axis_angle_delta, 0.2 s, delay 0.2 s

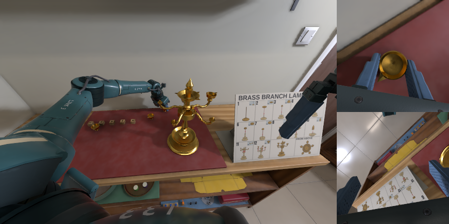R 320 -148 343, 0 0 -100, 0 100 0, 110. L 662 335 43, 41 -10 -91, -24 -97 0, 40. Base. Head 26 37. Camera 108 38 485, 72 35 -60, 44 -90 0

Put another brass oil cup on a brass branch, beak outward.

right position: 0.0 0.0 0.0
left position: -2.5 -0.6 6.2; rotation: -0.10 -0.08 -0.99 3.8; gripper: 0.1
base: 0.0 0.0 0.0
